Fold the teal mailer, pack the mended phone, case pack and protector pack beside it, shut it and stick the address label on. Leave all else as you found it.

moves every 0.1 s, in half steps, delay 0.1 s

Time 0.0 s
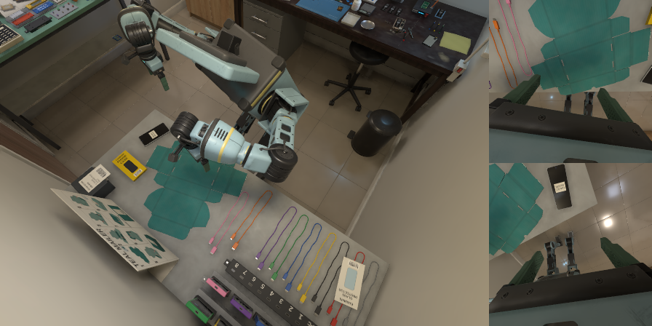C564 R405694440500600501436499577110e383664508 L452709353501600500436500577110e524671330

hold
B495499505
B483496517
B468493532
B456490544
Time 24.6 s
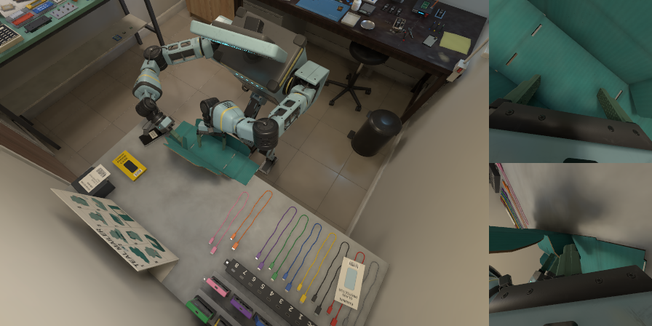C564 R421752400561567458445574538000e384714500 L456760396494589455401501515109e517693371

R564512461
R545520452
R525524453
R509518463
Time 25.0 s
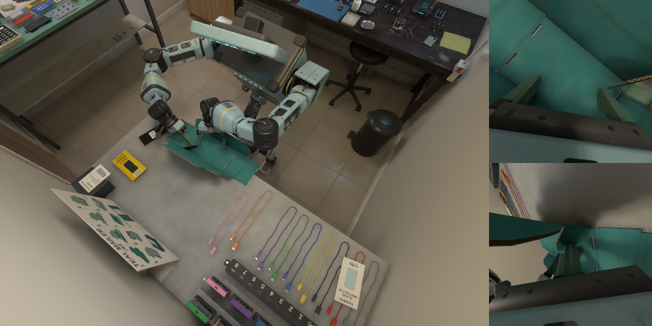C564 R435753394561567458445574538000e386714491 L456760396494589455401501515109e517693371

R499512476
hold
R491492519
R483478546
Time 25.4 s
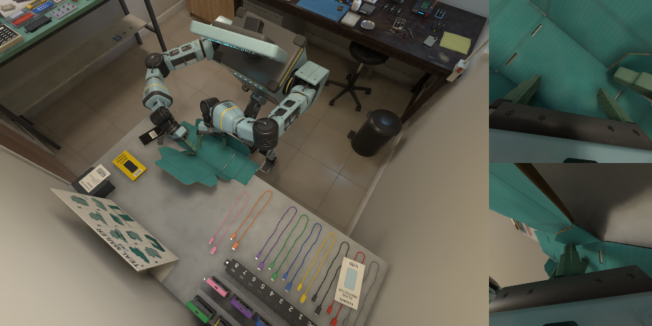C564 R437755388562567458445574538000e388715486 L456760396494589455401501515109e517693371

R464478551
R453484548500498500500e486488555 L503518496503502492460
R463480559 L500506498511510494460
R483474576 L500492500521518497460
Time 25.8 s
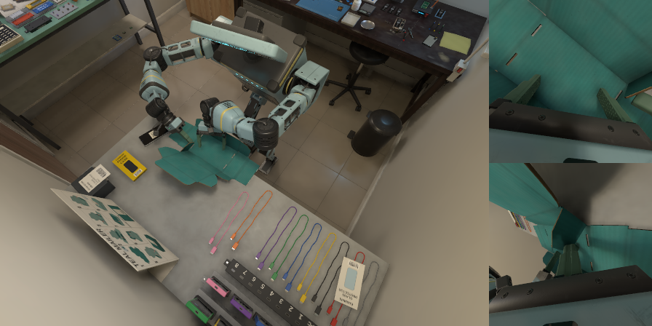C564 R430751399562567458445574537000e385713497 L456760396494590456401501515109e517693371

R506474586 L506480499526522500460
R524478586 L507474497526524504460
R534484586 L508484489525524506460
R538490584e503484577 L510492483526524504460
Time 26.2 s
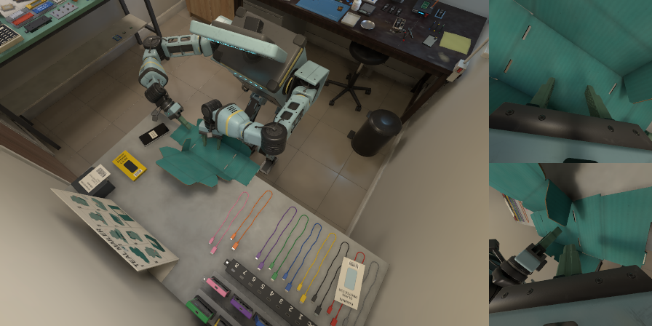C564 R430745416561567458444574537000e383711515 L457757395488596473405496530052e526693365

R545500581 L515496482528524504463
R546514573 L515496482527524506500
R536542546 L515496480525524506500
R522564517 L515500482526524504500
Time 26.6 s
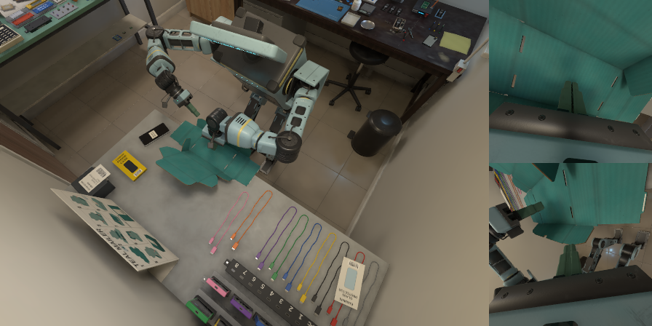C564 R440745434561567458445574537000e384709531 L460755392481598496412485544000e539698359

R512566500 L510516485520518503500
R505556493 L507534491514512504500
R501534492 L503538496
L500532498502502500500
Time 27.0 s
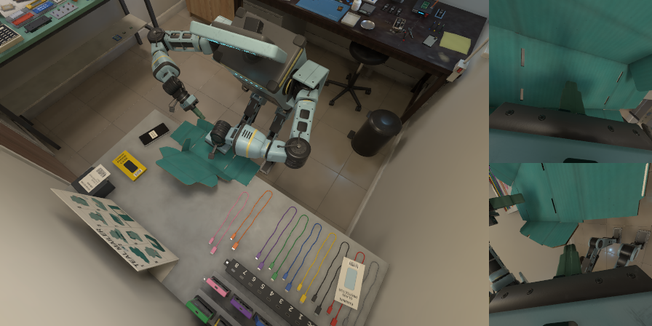C564 R443758435562567458445575537000e384714531 L462758389479597514419475553000e547704356

L500520500
hold
hold
hold
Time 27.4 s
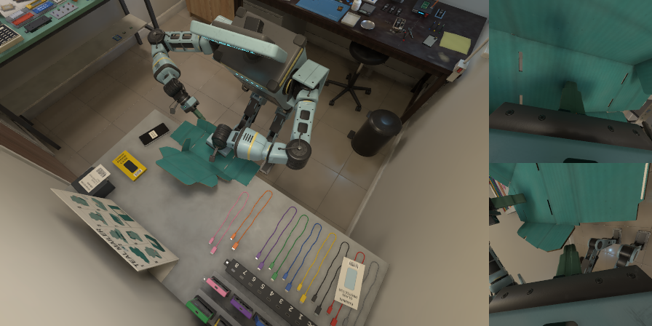C564 R443759435562567459444574537000e384714530 L462761388478596515420474554000e548706356

R498500500
R496500497
R488492488500502500500
R477486477500504500500e498492488
R467478465e495486481
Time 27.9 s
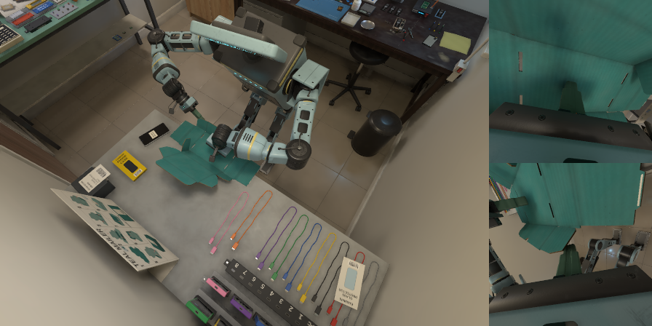C564 R442758434561567458445574538000e384714530 L462761388478596515420474554000e548706356

R466474457
R480472441
R499474425
R523482423
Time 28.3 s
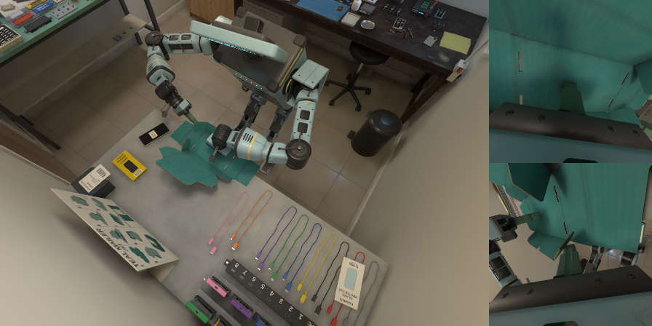C564 R436753423561567458445574538000e383712522 L462761388478596515420474554000e548706356

R544496432
R557510454
R560518474e505498454
R551520493
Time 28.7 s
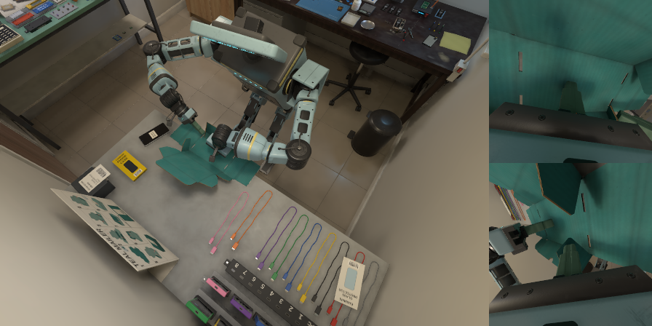C564 R446753411561567458445574538000e383713506 L462761388478596515420474554000e548706356

R536516501
R521512505
hold
R476492499
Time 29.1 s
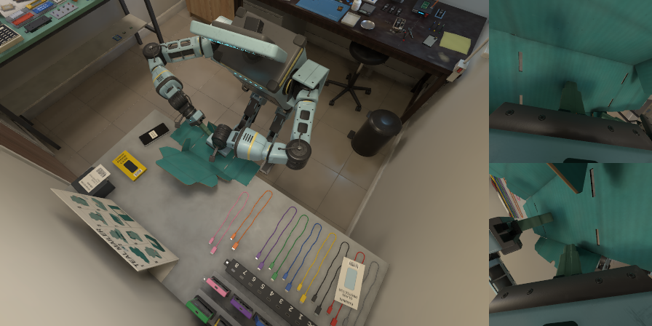C564 R453755411561567457445574538000e384713502 L462761388478596515420474554000e548706356

R446480494
R436480509
R440484522502502500540
R451484519508514501540
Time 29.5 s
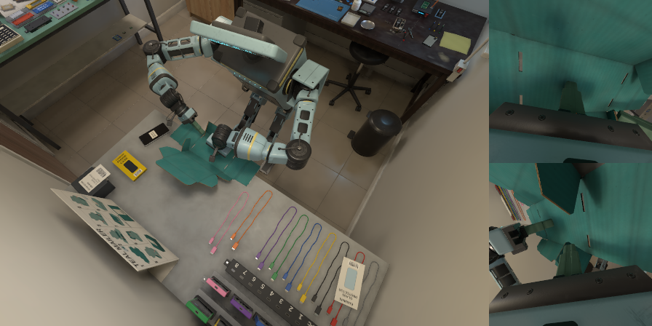C564 R443752412561567457445574538000e383713506 L462761388478596515420474554000e548706356

R463480507516524502540
R467478501520530503540e499462508
R470476498520532503540e499458504
R480474495520532503535
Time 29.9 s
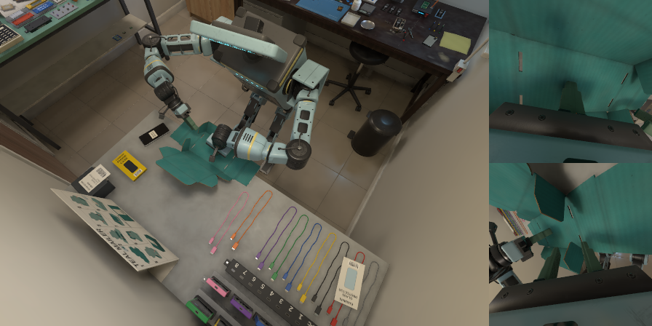C564 R435747414551573455453568556047e382707512 L462761388478596515420474554000e548706356

R494472489520530503500
R500470486520530503500
R500470484520530503500 L500508500
R502470484520530503500 L500470502
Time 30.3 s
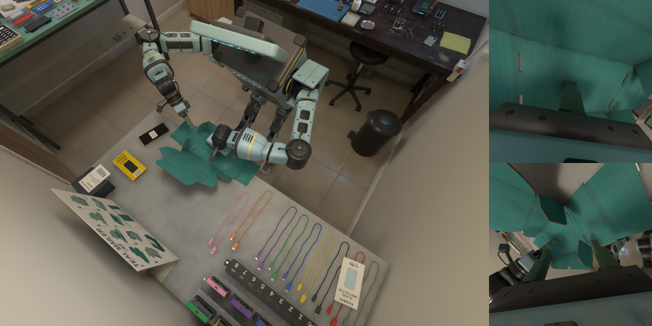C564 R433740412539581455467557575075e383699508 L462761388478596515420474554000e548706356

R506472485520530503500 L502428500502500502500
R513478482520532503500 L509404493506500511500e529458496
R519488479520532503500 L525412483510500516500
R522494477520530505500e522458445 L550446463512500518500
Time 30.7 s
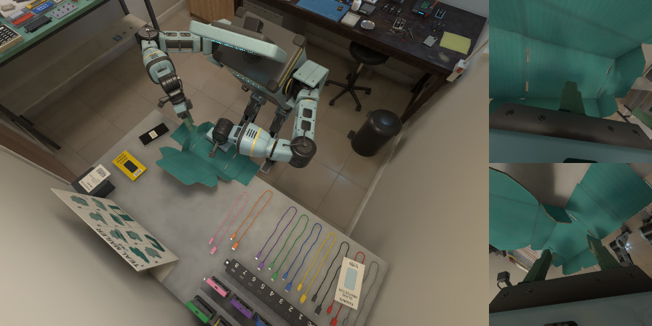C564 R435735408527588460485545588075e385691500 L464746387474595518421468553000e550700356

R524498475520530505500 L570480445514502518500
R526500475520532503500 L581496439514502518500
R525502477520532503500 L580498439514500518500
R523502479520530503500 L563508430512500518500
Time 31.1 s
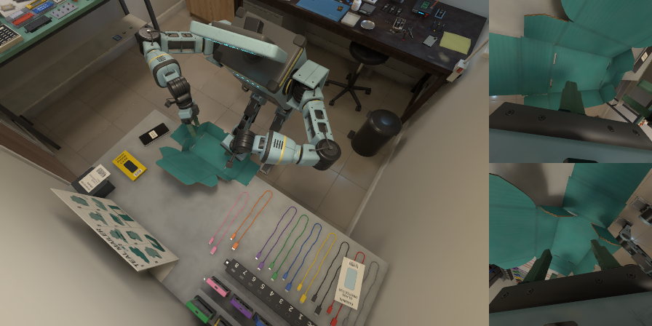C564 R440735403516594469506531595075e390683487 L479741376461588527427453550000e573703354

R523504479520530503500 L546520422512502518500
R525512481520530503500 L523534412512502516500
R524518485518530503500 L501542409512500516500e506526503
R518526490518532505500 L493546408514500518500e488526498
